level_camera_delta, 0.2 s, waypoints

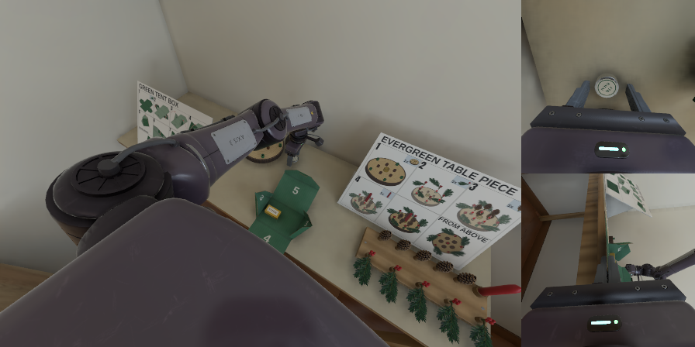R 28 717 168, -38 0 93, 0 -100 0, 1. L 146 695 575, 0 100 0, -54 0 -84, 67. Base. Camera 718, 0 82 58, 100 0 0

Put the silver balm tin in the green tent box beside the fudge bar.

R500500500500500500499 L500509500500500500500 B500500500
